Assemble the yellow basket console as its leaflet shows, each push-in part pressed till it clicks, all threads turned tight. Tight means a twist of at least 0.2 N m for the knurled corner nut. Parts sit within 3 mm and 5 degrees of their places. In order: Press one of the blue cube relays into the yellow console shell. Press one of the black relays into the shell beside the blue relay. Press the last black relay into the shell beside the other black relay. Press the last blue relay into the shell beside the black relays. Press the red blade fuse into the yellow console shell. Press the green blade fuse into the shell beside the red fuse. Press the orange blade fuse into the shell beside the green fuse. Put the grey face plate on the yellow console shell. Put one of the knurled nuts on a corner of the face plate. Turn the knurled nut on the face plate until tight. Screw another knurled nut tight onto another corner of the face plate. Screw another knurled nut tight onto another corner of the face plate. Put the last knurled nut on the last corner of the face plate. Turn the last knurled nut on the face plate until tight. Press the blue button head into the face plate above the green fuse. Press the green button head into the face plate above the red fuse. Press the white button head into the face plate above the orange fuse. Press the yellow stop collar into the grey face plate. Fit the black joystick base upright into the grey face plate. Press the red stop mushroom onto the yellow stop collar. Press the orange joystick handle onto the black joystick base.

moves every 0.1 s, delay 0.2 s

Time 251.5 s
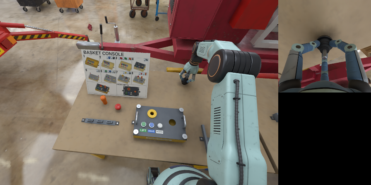C555 R587662392500600500459500591031t500477646i520512646m479512647e570563315

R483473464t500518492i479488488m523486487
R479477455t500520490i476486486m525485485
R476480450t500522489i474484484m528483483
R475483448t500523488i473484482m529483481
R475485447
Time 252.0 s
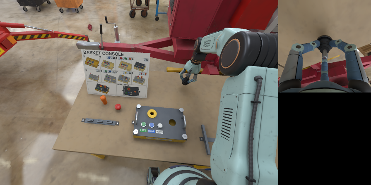C555 R581648378501600501459499591031t500477646i520512646m479512647e566542304

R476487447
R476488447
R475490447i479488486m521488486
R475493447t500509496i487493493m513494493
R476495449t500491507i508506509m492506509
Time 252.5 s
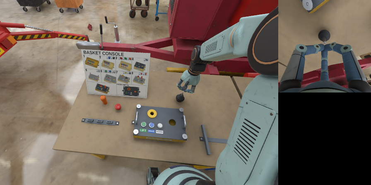C555 R567640350501600501459499591000t500492640i505502638m494502638e558521283

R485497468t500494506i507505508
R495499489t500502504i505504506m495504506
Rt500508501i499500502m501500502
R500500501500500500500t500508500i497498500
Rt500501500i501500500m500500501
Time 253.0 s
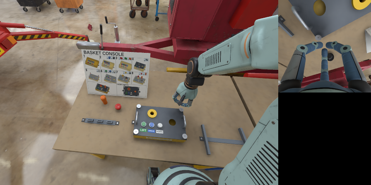C555 R557638330501600501459499591010t500487646i511506646m488507646e554513269

R502493505500505500500t500482500i512507500m488507500
R506484514500511499500t500474500i522513500m478513500
R509482524499519498500t500464500i528517500m472516500
R512486532499528497500
R515492538498534497500
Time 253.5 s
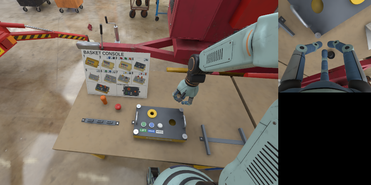C555 R559634333501600501467499594028t500479647i519511647m481511647e555513268

R516497539498534498500
R516501539498534498500
R515505539498534497500i501500500
R515511538498534497500
R515516537498534498500
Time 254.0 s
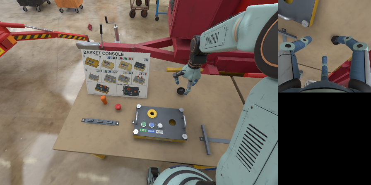C555 R567630352505600495526504596077t500453647i540524647m460523647e557521282

R514521534498534499500
R512526531498534499500
R510531524498533499500
R508536518497534500500
R505533511498527500500
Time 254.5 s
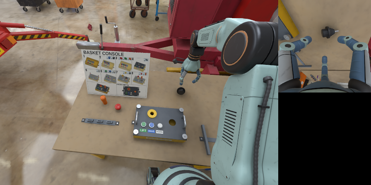C555 R574639371502599486580507560077t500453647i540523647m460523647e562540302

R503529506499519500500
R500518502500510500500
R500508500501504500500
hold
hold
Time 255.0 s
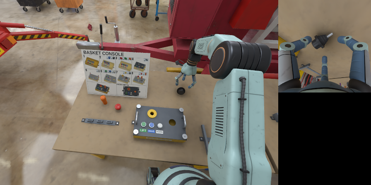C555 R577655377495598483598509520077t500453647i540523647m460523647e566554311

R499508498500497500500t500502500i498499500m501499500
R498516496500495500500t500504499i495497499m505497499
R498518496500496500500t500501500i499500500m501500500
R499516496t500501500i499500500
R500514497i501501500m499501500
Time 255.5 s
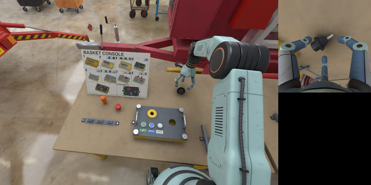C555 R577659376495598483597509523074t500455647i539522646m461522647e566555312

R500513498
R499510498
R499507498
hold
R500501500
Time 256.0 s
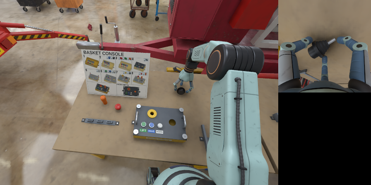C555 R576666374496598483597509524072t500456647i538523646m462522647e566558313

Rt500505500i496497500m504497500
hold
Rt500505500m504497500
Rt500501500i499500500m501500500
Rt500505499i494497499m507496499
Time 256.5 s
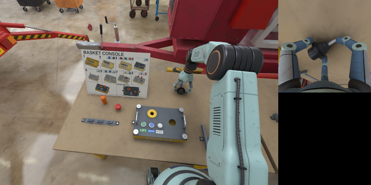C555 R576667374496599483597508524066t500459647i536521646m464521647e566558313

Rt500511497i487493497m514492496
Rt500514496i484491495m517489494
Rm516489495
Rt500512497i486492496m514490496
Rt500511497i487493496
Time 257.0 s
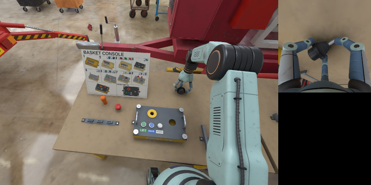C555 R576667374496599484597508524059t500462646i532519646m467520646e566558313

Rt500510498i496498500m512489497
Rt500506499i506504503m506491498
R500499500t500503500i509506504m503492499
R500497500t500502500i511506503m501493499
R500493500t500502500i505502501m501496500
R500490501i500500499
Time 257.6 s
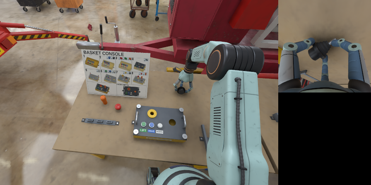C555 R576667374496599484597508524056t500462646i527516645m468520646e566557313

R500490500t500507498i495497498m506494498
R500491500t500510497i491495497m511491496
R500494500
Rt500510498i493496499m511489497
Rt500508499i498499501m508490498
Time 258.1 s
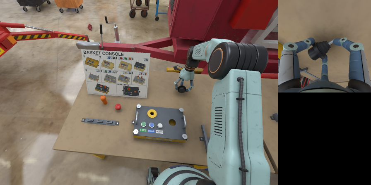C555 R576662374496599484597508524057t500462646i528516645m467520646e566555312

Rt500506499i502501501m505491498
R500499500500499500500t500504499i506503502m503493499
R499498499500491500500t500504499i507504501m502494499
R497496498501482500500t500503500i506503502m502495500
R497495496507480500500i504502501m501496500
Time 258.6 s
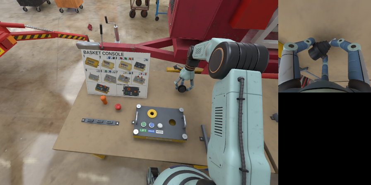C555 R576662374496599483596508525054t500462646i525515645m468520646e566555312

R497494495513481500500t500504499i501500500m503495499
R498494495515480501500i499500500m504495499
R498495495515481503500i499500500m504496499
R498495495515481504500
R499496495515480505500t500505499m505495498
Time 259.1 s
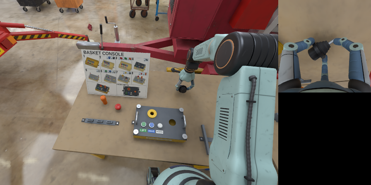C555 R575660373500600499581501558059t500461647i530517646m466520647e564544306

R499497495514480506500i499499499
R501497494513480506500
R501497494512480507500i499499500m504494499
R501498494512480509500t500506499i499499500m505493499
R501499495511480510500m506493499
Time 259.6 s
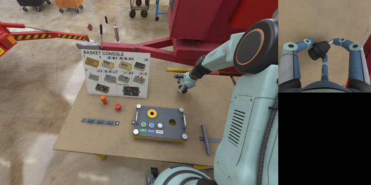C555 R573658371486596524555488583058t500462646i529517645m467520646e568535297

R502500495511480511500m506494499
R502500496511480513500t500505499m505494499
R502499496511481514500t500504499i502501500m504495499
R503500496510482515500t500503499i503502500m503496499
R504501496509482516500t500502500i503502501m503497499
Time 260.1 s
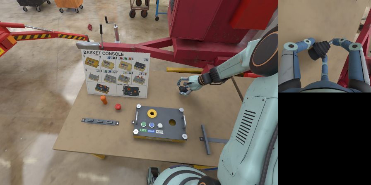C555 R573657369457584533525475594057t500462647i528516645m466520647e578538297

R504503496509485518500t500503499i501501500m503496499
R504504496509488520500t500506499i497498500m507493498
R504505496509493522500t500509498i494497498m509492497
R504506496509498523500i494497498m510492497
R505507496509500524500t500508498i497498499m508493498
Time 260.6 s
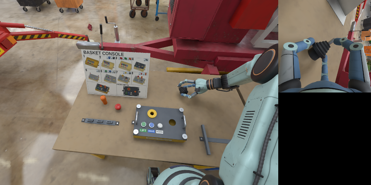C555 R574657366425559529507462592059t500461647i530517646m466520647e592553301

R505508496509501524500t500506499i501501501m505493499
R504508496508501523500t500504499i504502501m503494499
R503507497507500519500t500503499i504503501m503495499
R502504498504500511500i504502501m503496499
Rt500503500
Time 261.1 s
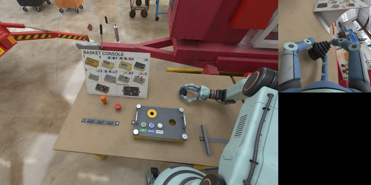C555 R576659364407516534524454585056t500462646i527516645m466520647e604577305

Rt500506499i498499500m507494498
Rt500509498i494497498m510492497
R500501500m509492498
R499502500t500507498i498499499m507493498
R499504500t500505499i502501501m505493499
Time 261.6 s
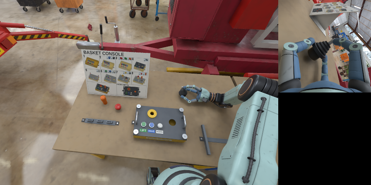C555 R577660363406506535528453584057t500462646i528516645m467520646e605583305

R500504500t500504499i504502501m504494499
R500504500t500503500i505502502m503495500
R500503500i504502501m502496500
R500503500i501501500m504495499
R500499500
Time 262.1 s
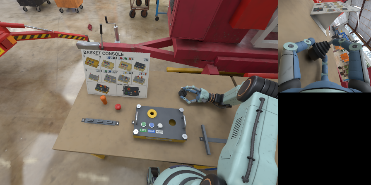C555 R577662363406506535528453584058t500462646i528516645m466520647e606585306

hold
Rt500504499
hold
R500500500
hold
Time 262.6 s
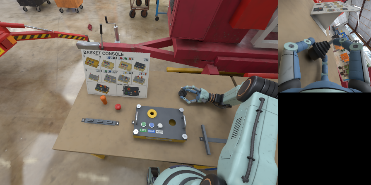C555 R577662363406506535528453584058t500461647i529517645m467520647e606585306

Rt500502499m502497499
Rt500500501m500500501
Rt500498500i502501500m498501500
Rt500496500i504502500m496502500
Rt500489499i511506500m491505499
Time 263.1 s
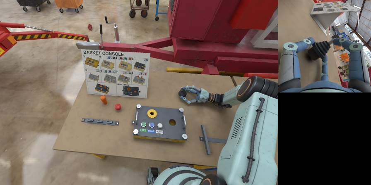C555 R577662363406506535528453584060t500461647i529517645m466521647e606585306

Rt500488500i513508501m490505500
Ri511506501
Rt500497500
hold
hold
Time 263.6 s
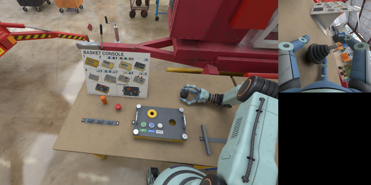C555 R577662363406506535528453584086t500448647i543525646m456526647e606585306

Ri501501500
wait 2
R500490500497498491500
R501480500494496481500
R501478499492495474500
R501484499491494472500
R501487500492494471500
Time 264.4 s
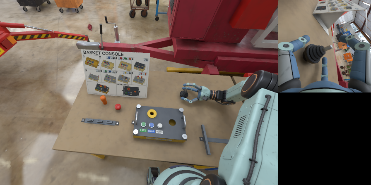C555 R577658363407520532519454586088t500448647i545526646m455526647e603574304

R500489501493494470500
R499491500493493469500
R499494500493493470500t500505500i496497500m504498500
R499497501494494470500
R499498500495494469500t500505500i496497500m504498500
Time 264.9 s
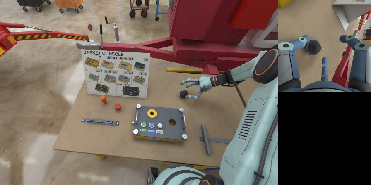C555 R578653363430570516487466593088t500448647i545526646m455526647e589548300

R498500500495494469500t500502500
R498501500496494470500t500506499i492496499m508495499
R498502500497494473500t500503500i496498500m503498500
R498503500498495477500t500499500i501501500m500499500
R498503500499498487500m497501500
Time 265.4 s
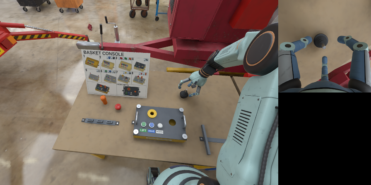C555 R579653362478598503464489593075t500455646i539522646m460523647e572536297

Rm498501500
R500501499499500499500
hold
hold
R499509499m501500500
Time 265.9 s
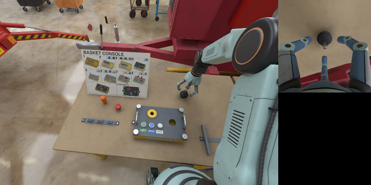C555 R579654362500600500459500591076t500454646i540523646m460523647e565535298

R499518499t500507499i492495499m508495498
R499521500t500503500i497498500m502499500
R500521500t500509499i489493498m511494498
R500520499t500499501i501501501m498501501
R500515499
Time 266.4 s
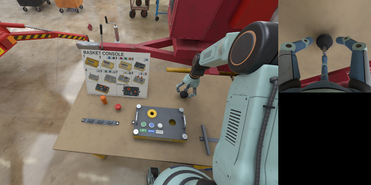C555 R578660362500600500459500591066t500458646i536521646m465520646e566538300

R500509500i505503501m495503501
hold
hold
Rt500505500i496497500m504498500
Ri496498500
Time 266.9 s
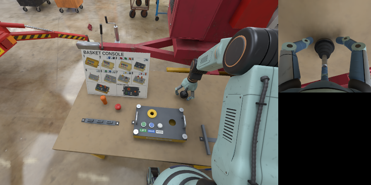C555 R578667362500600500459500591069t500457647i537521647m463521647e566542303

Rt500506500i496498500m504498500
Rt500506500i495498500m504497500
Rt500506500i496497500m504497500
Rt500506500i496497500m504497500
Rt500501500i496497500m501500500
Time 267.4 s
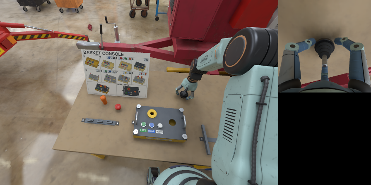C555 R578667362500600500459500591056t500465647i532519647m468518647e566542303

Ri495498500
Rt500507498i493496498m507496498
Rt500517494i483490493m519488493
Rt500526490i473485486m529483486
Rt500526489i471483485m531482484
Rm530481484
hold
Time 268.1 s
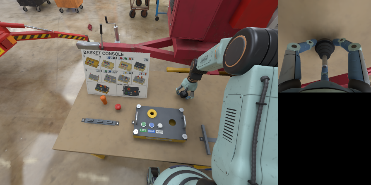C555 R578667362500600500459500591049t500469647i527516646m471518646e566542303

hold
R500483499
R498466496
R492458486
R485459474
R479465464
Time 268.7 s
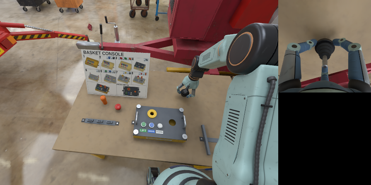C555 R578660361500600500459500591049t500469646i527516646m471518646e565537299

R475473456
R473481453
R471485450
R470491449
R470496449
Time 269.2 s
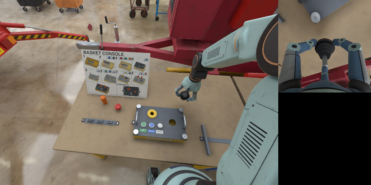C555 R566643341500600501459500591049t500469646i527516646m471518646e558519280

R472502451i472484485m529479484
R473508453
R480515465
R489518480
R495513491
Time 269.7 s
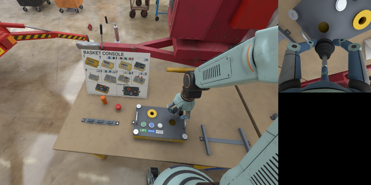C555 R550642315500600501459500591049t500469646i527516646m470517646e552510262

hold
hold
hold
R499503499
R499507498500500499500
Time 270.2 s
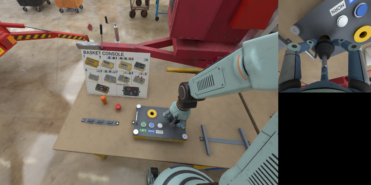C555 R547647309500600500459500591049t500469646i527516646m470517646e551511264

R499509499
R499509500500500499500
R500508499i473483486m529481485
R500507500
hold
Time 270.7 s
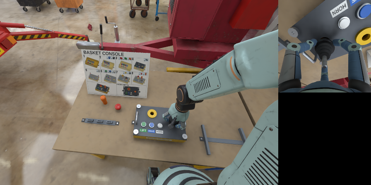C555 R547651308501600500459501591049t500469646i527516646m470517646e551512267

R500501500m530480484
hold
hold
R500502500
R500505500
R500506500
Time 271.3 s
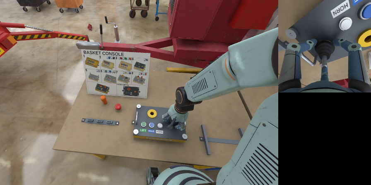C555 R547653308501600500459501591049t500469646i527516646m470517646e550513269

R500505500t500519493i479487491m523484490
Rt500507498i493495498m508494498
R500501500t500499500i501500500m499500500
Rt500497500i503501500m498501500
Rt500496500i503502500m497502500
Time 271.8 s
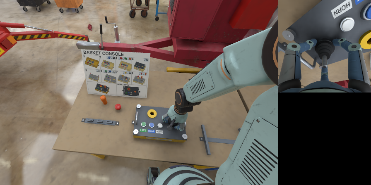C555 R547656308501600500459501591049t500468647i527516646m470517647e550514272

hold
Rm498501500
Rt500498500i501501500m501500500
R500499500i502501500m501500500
R500495500
R500490500500500501500
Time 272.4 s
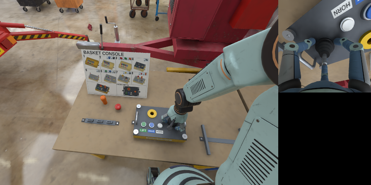C555 R547656309501600500459501591058t500463647i531519646m466519647e550515272

R500490501
R501492501
hold
hold
R500500501
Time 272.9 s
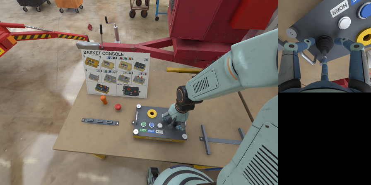C555 R547652309500600500459500591060t500462647i532519646m467519647e551513268

Rt500505500i496497500m505497500
hold
Rt500505500
Rt500505500i496498500m505497500
Rt500505500i496498500m505497500
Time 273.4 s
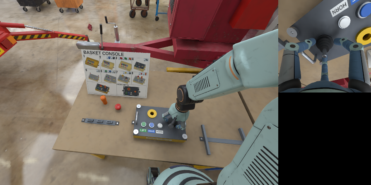C555 R547651309500600500459500591053t500466647i530518646m470517647e551512268

Rt500505500i496498500m505497500
Rt500505500i496498500m505497500
Rt500505500i496498500m505497500
Rt500505500i497498500m505497500
Rt500505500i497498501m505497500
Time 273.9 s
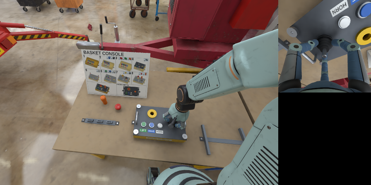C555 R547651309500600500459500591039t500473647i525515646m477514647e551512268

Rt500500499i497498500m500500499
Rt500500499i496497500
Rt500503499i499499499m503497498
Rt500512496i489494495m514491494
Rt500518493i482490490m522487489
Rt500519492i480488489m523487488
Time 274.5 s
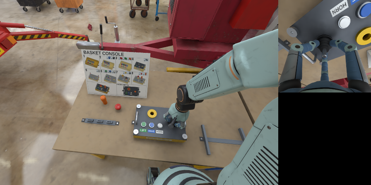C555 R547651309500600500459500591032t500476647i521512647m479512647e551512268

Rm522487488
Rt500517492
Rm521486488
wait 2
R500504500
R500507500
R500510500t500519491i478487487m524484486
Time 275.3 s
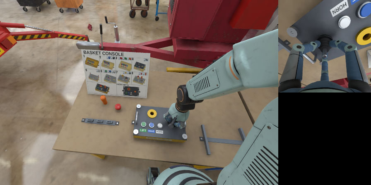C555 R547651309500600500459500591028t500479646i519511646m481512646e551512268

R500512499500500501500t500521489i475485485m527484483
R499511499t500524488i473484483m529482481
hold
hold
R500506500500500500500t500512495i485491493m516490492
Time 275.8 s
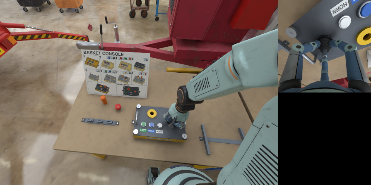C555 R547652309500600501459499591028t500479646i519511645m481512646e551513269

R500501500t500499500i499500500m501500500
R500500500t500498500i502501500m498501500
Rt500496500i504502500m496502500
Rt500492500i507504500m493504500
Rt500491500i508504500m492504500
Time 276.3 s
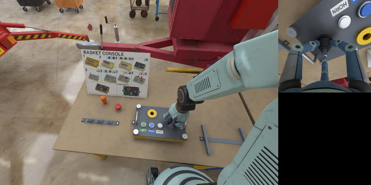C555 R547651309500600501459499591032t500476646i521512646m479513646e551512267

Rt500494500i505503500m495502500
Rt500498500
R500498500t500494500i505503500m495503500
R498484501m495503500
R493471503
